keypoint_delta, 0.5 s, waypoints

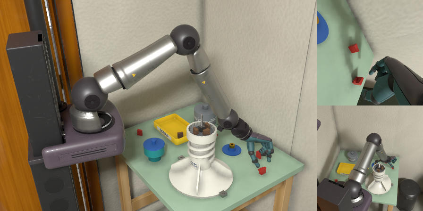R 367 880 1111, 25 87 -43, 86 1 51, 27, tips 15 18 124, 15 75 125, 6 44 74, -10 40 66, -21 39 60. Base. Camera 1577, -2 48 87, 100 4 0

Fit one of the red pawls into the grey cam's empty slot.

R501512497501501501501500501t500500500i500500500m500500500r500500500l499500500 B500500500
